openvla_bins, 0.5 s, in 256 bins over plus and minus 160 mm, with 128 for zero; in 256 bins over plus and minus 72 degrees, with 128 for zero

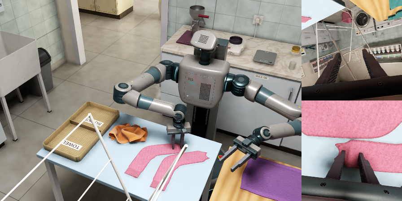R 155 270 1790, 0 81 59, -99 6 -9, 36. L 356 299 1420, -77 51 -39, 61 40 -68, 60. Base. Camera 2092, 0 -81 -59

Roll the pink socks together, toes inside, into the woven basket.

128 129 125 128 128 128 26 128 128 128 128 128 128 119 128 128 128
